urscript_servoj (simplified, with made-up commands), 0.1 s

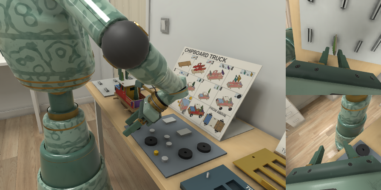R joints 41 52 -81 89 128 -102 82, 222 -271 72, -67 25 -70, 34 94 0, 62. L joints 40 52 -76 111 77 -90 6, 323 241 78, -1 0 -100, 99 16 -1, 28. Torso joints 465. Base. Camera 79 -873 450, 28 88 -39, 95 -31 0
right: servoj([0.7145, 0.9047, -1.4121, 1.5476, 2.2425, -1.7808, 1.4312])
right: rq_move(111)
left: servoj([0.6944, 0.9006, -1.3334, 1.9341, 1.3377, -1.5703, 0.1132])
left: rq_move(191)
set_torso([0.465])
set_base([0.000, 0.000, 0.0000])

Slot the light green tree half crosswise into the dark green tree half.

right: servoj([0.7146, 0.9044, -1.4122, 1.5467, 2.2428, -1.7812, 1.4310])
left: servoj([0.6809, 0.8899, -1.3354, 1.9100, 1.3124, -1.5467, 0.0985])
